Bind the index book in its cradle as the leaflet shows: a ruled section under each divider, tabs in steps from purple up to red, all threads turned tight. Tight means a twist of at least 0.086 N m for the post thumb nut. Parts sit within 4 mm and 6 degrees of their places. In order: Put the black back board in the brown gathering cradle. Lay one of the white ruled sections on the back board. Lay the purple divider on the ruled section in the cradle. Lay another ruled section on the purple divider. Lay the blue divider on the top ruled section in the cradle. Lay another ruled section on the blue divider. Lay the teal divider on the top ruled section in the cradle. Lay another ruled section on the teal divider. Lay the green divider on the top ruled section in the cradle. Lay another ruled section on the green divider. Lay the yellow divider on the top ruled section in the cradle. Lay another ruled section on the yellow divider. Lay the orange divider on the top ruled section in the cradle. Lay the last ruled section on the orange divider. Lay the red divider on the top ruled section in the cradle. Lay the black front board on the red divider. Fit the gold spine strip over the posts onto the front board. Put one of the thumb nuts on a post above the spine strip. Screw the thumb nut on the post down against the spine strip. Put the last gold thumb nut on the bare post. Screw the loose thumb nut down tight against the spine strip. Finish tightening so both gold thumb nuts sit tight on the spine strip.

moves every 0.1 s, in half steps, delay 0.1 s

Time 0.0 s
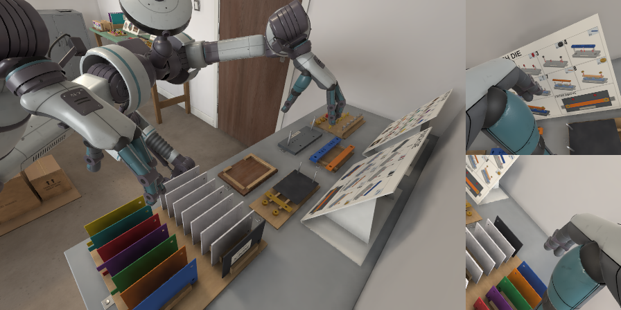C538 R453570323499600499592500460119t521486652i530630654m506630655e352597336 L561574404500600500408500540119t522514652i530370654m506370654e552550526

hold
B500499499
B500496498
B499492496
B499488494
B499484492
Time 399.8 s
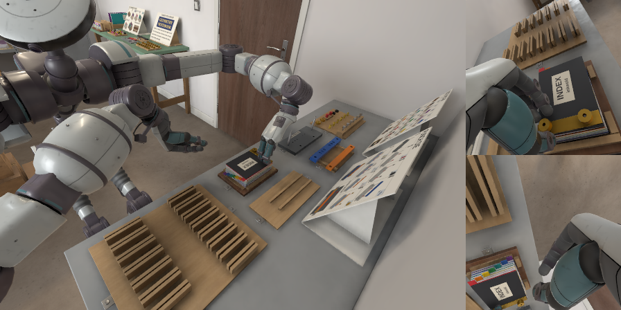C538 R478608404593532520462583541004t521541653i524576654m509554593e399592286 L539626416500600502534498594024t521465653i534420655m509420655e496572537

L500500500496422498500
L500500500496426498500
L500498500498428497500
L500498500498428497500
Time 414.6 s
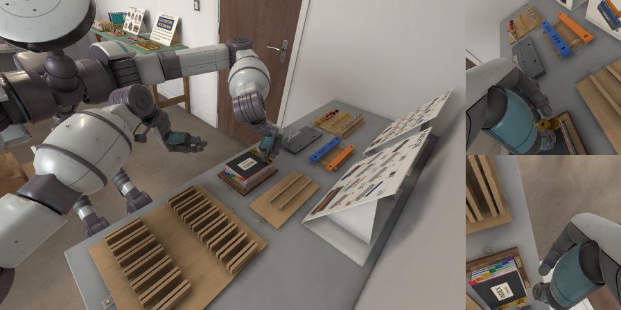C538 R478608404593532520462583541004t521541653i524576654m509554593e399592286 L539625416500600499432499426017t522461653i533424655m510423654e511560509

Lt499497500i500505500m500505500
Lt500501500i500505500m500505500
Lt500499500i500501500m499501500
Lt501495499i500502499m499502499
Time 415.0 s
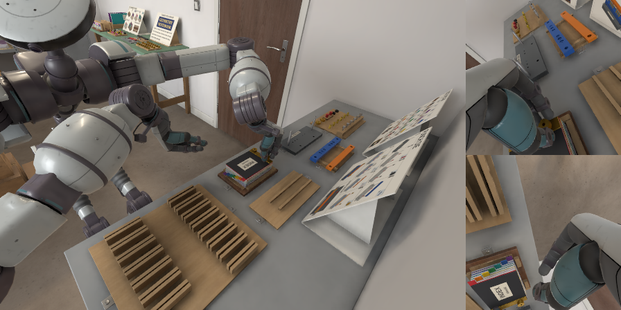C538 R478608404593532520462583541004t521541653i524576654m509554593e399592286 L539625416500600500432500426012t521460653i534428655m509427655e511560509

L500500500500520500500t501489497i499503498m499504497e493498515
L500500500500562500500t501488496i499505498m500505497
L501500502500594500500t501489497e460516592
L501500502500606500500m500506498
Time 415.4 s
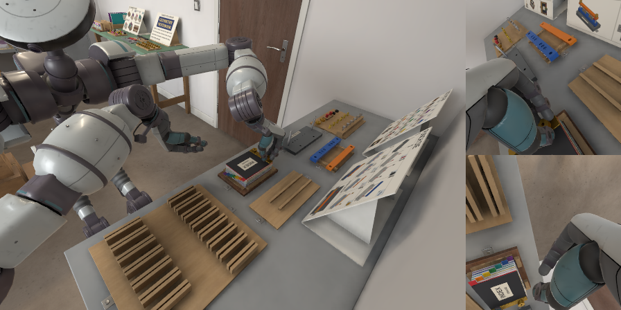C538 R478608404593532520462583541004t521541653i524576654m509554593e399592286 L539626416499600501409500459009t522458653i533429654m509428654e507561519

L501498502497606500500t500489497m500505498
L501500502497600500500
L501500502497594500500
L503500500497588500500
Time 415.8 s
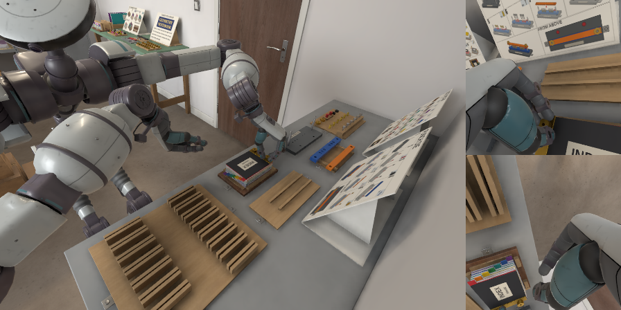C538 R478608404593532520462583541004t521541653i524576654m509554593e399592286 L539626416500600502405499533009t522458653i533429654m509428654e495568539

L503500500496580501500
L503500500496576501500
L503500500496574501500
L503500500497572502500
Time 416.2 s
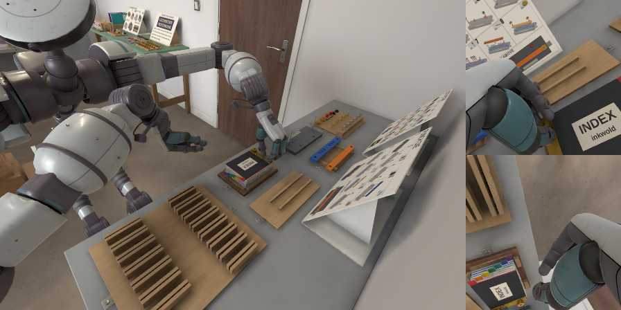C538 R478608404593532520462583541004t521541653i524576654m509554593e399592286 L539626416501600501434499575009t522458653i533430654m509428654e490571545

L503500500498572501500
Re502500499 L503500498498572501500e511490488
L503500498500572503500
L503498498500576503500
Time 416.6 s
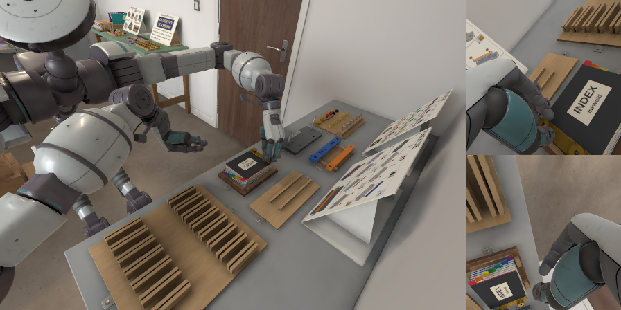C538 R478608404593532520462583541004t521541653i524576654m509554593e399592286 L539626416501600501480499598008t522458653i533429654m509428654e489572546

L502500496500578503500
L500500497500582503500t498489497m500504499
L500500497501588502500e545478432
L500500497501596502500
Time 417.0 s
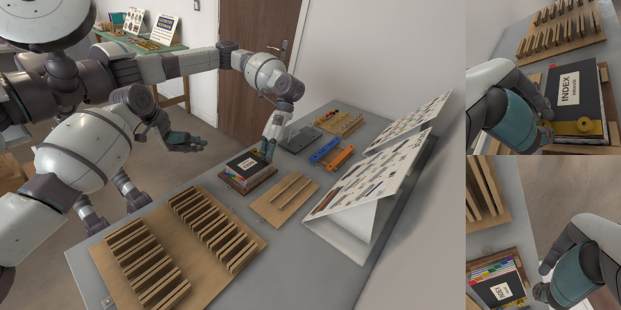C538 R478608404593532520462583541004t521541653i524576654m509554593e399592286 L539626417501600500547500588009t522458653i533429654m509428654e499568534

L500500497501606502500
L499500496504612502500e557482394
L499500496504612502500e550476391
L499500496504612502500
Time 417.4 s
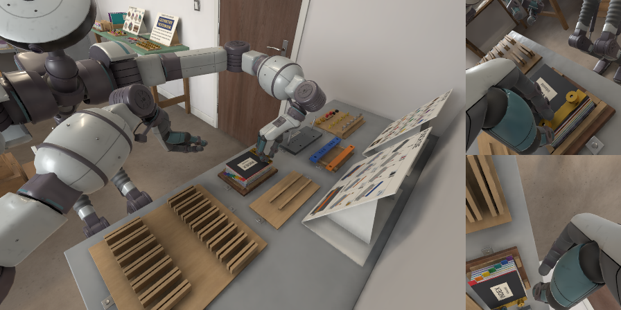C538 R478608404593532520462583541004t521541653i524576654m509554593e399592286 L539625417500600498597500526009t522458653i533429654m509428654e509564514

L499500496504600499500e532486414
L499500496504560499500
hold
L498500497503504500500
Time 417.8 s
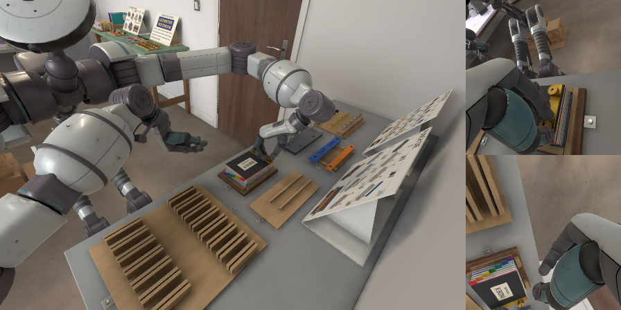C538 R478608404593532520462583541004t521541653i524576654m509554593e399592286 L539625416500600499598500479009t522458653i533429654m509428654e513562503

hold
Lt499492498i500503499m499503499
L496500498502502499500t500498500i500501500m500501500
Lt500501500i500499500m500499500
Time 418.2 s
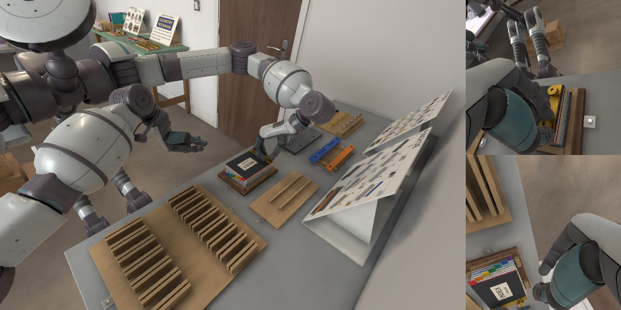C538 R478608404593532520462583541004t521541653i524576654m509554593e399592286 L539625416500600500598500478009t522458653i534429654m509428654e514562502

L499500498
L499500498500488500500t499500500i500499500m500498500
L499500498500446500500t499500500i500499500m500498500e489504537
L500500500500408500500t499503500i500496500m500496500
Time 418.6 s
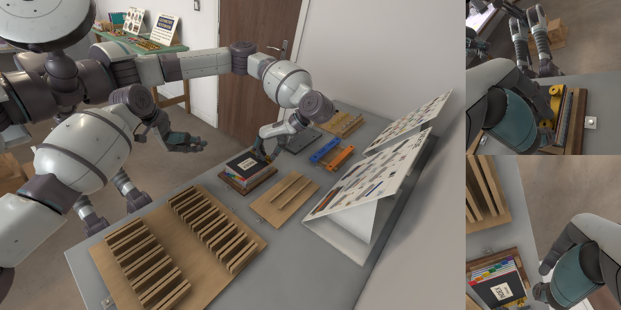C538 R478608404593532520462583541004t521541653i524576654m509554593e399592286 L539626416501600501600499495013t522460654i534427655m509426655e513562505

L500498503498392501500t500505499i499493500m500494500e466514590
L500498503496390501500t500505499i499493500
Re501500502 L500498503497388500500t500503500i500496500e447516606
L500500503497390500500t500499500i501500500
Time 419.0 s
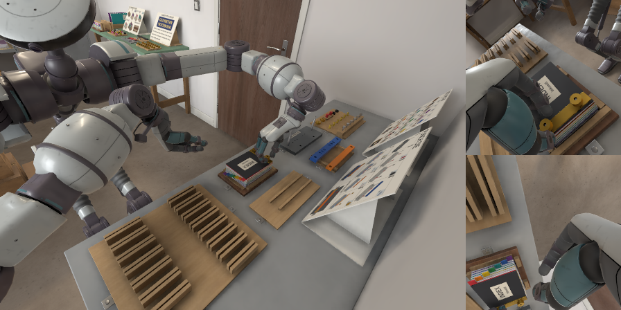C538 R478608404593532520462583541004t521541653i524576654m509554593e399592286 L539626416500600502572498570025t521465653i533420655m509421655e504565525

L500498500494400499500i500501500
L500498500494410499500t500498500i500501500
L498500501494418499500
L498500501496424498500
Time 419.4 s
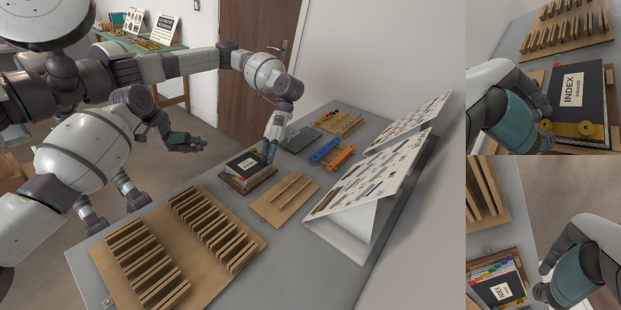C538 R478608404593532520462583541004t521541653i524576654m509554593e399592286 L539625416499600502518498598023t521463653i534421655m509420655e496569537

L500498500496426498500
L499498498497428500500
L499500498499430498500
L500500500500428497500
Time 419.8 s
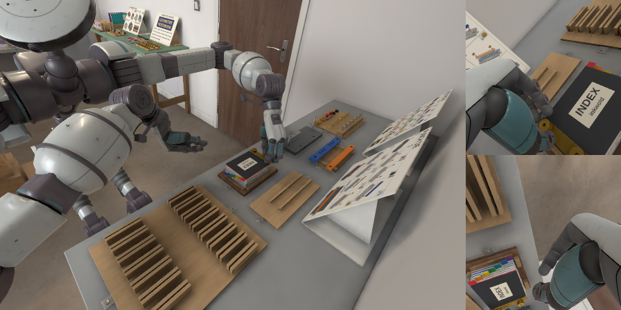C538 R478608404593532520462583541004t521541653i524576654m509554593e399592286 L539625416499600500464499593022t521463653i534421655m509420655e490572546

L500500500499426498500
L500498500499426498500
L500498500500424497500
Re501500502 L499500498500420497500e533480460
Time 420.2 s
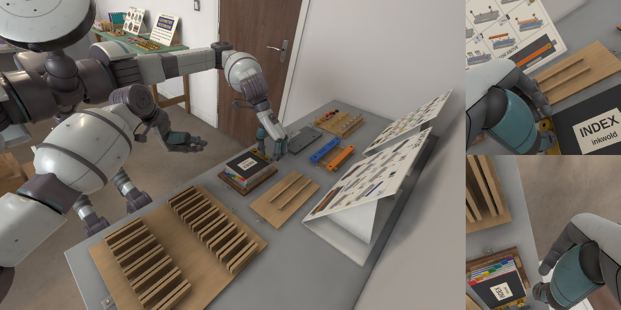C538 R478608404593532520462583541004t521541653i524576654m509554593e399592286 L539625416499600500416499554022t521463653i534421655m509420655e491571544

L500500497502414499500
L502498499503410498500
L499502498503402498500e561468406
L500500497503396498500e562456390
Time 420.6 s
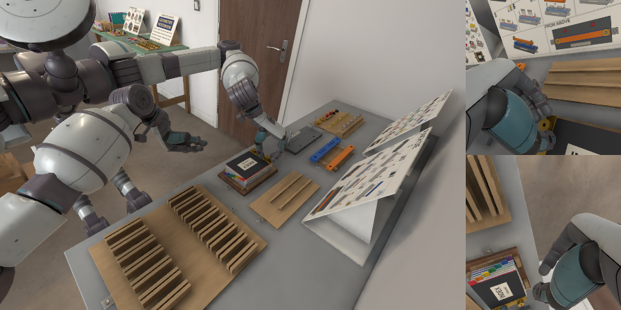C538 R478608404593532520462583541004t521541653i524576654m509554593e399592286 L539626416499600498401499489022t521463653i534421655m509420655e501566530

L500498497504392499500
L500498497506396501500t500499500i500501500m500502500e550468387
L500500497506430501500t500496500i500505500m500505500
L500498500504470499500m500505500
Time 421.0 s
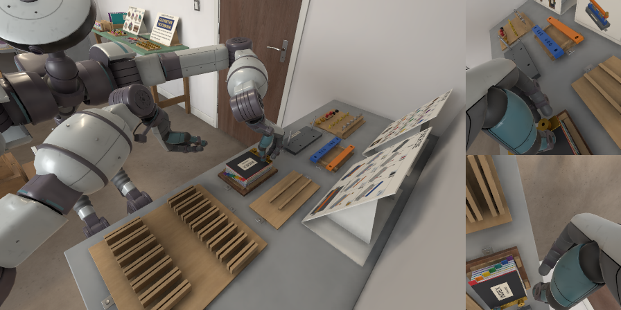C538 R478608404593532520462583541004t521541653i524576654m509554593e399592286 L539626416500600498428499431021t521463653i534421655m509421655e509561513

Lt500496500i500505500m500505500
Lt500496500i500505500m500505500
Lt500501500i500505500m500505500
L502502499i500501500m500502500
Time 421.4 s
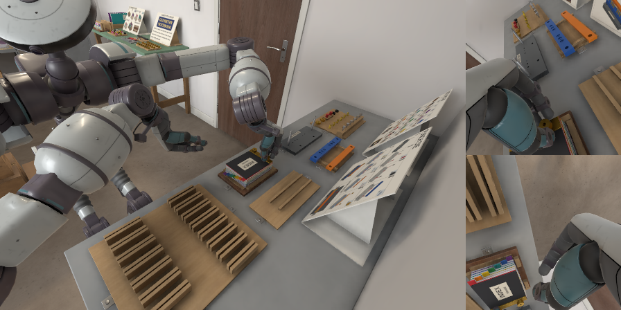C538 R478607404593532520462583541004t521541653i524576654m509554593e399592286 L539625416500600500433500426012t522460653i534427655m509427655e511560509

Lt500495499i499501499m500502499
L500502500500508500500t501489498i499502499m499503498
L500502500500544500500t501488497i499503499m499504498
L500500500500584500500t501491497e466512580
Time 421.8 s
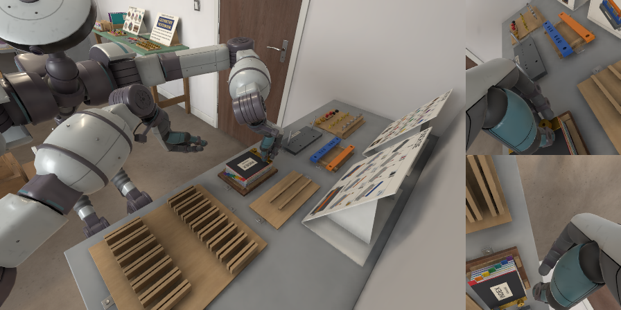C538 R478608404593532520462583541004t521541653i524576654m509554593e399592286 L539626416500600500423500436009t522458653i533429654m509428654e510560512

L501500502500604500500m500504498
L501500502499608498500t500490497i500504499m500505498
L501500502497602500500e437534605
L501500502497596500500
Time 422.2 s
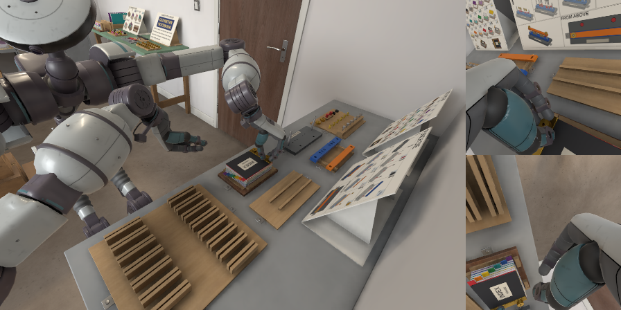C538 R478608404593532520462583541004t521541653i524576654m509554593e399592286 L539626416500600502400499508008t522458653i534429654m509429654e499566533

L503500500496590501500
L503500500496584501500
L503500500496580501500
L503500500497576502500
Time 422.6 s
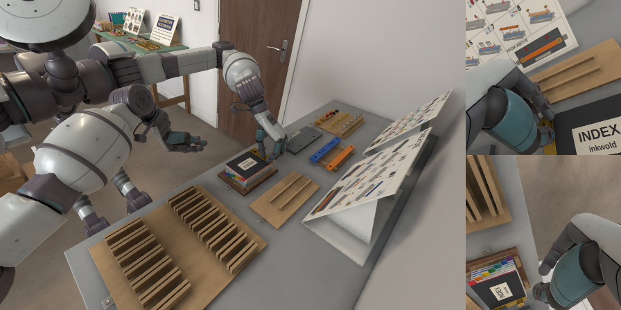C538 R478608404593532520462583541004t521541653i524576654m509554593e399592286 L539626416500600502421499561008t522458653i534430654m508429654e492570543

L502500499498572501500
L502500499498572501500
L502500499497572502500
L502500499497572502500e516490484
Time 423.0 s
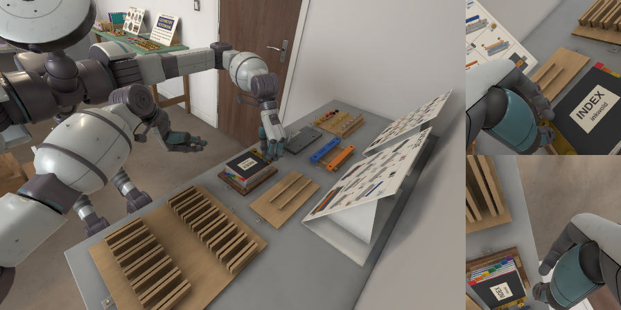C538 R478608404593532520462583541004t521541653i524576654m509554593e399592286 L539626416501600501471499596008t522458653i534430654m508429654e489572546

L502500499498572501500
L500500497501574502500
Re502502499 L500500497501578502500t498489497i499504498m500503498e540482450
L500500497500584503500
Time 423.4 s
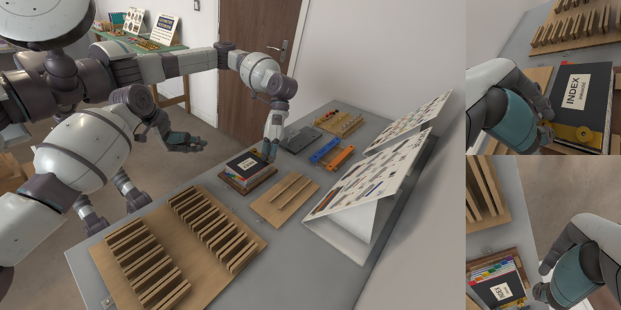C538 R478608404593532520462583541004t521541653i524576654m509554593e399592286 L539626417501600500526500597008t522458653i534430654m508429654e495569539

L500500497501592502500
L500500497502604503500e559480407
L499500496504610502500
L499500496503612500500e554478393
